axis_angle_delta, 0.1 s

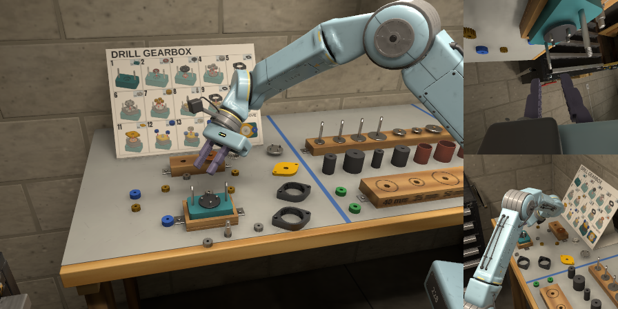R 677 -132 114, 39 66 -64, -86 51 0, 27. Base. Camera 505 486 506, 15 -85 -50, -98 -18 1

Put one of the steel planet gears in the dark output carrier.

position: 1.6 -1.7 0.3; rotation: -0.70 0.33 0.63 15.1; gripper: 2.6
base: 0.0 0.0 0.0
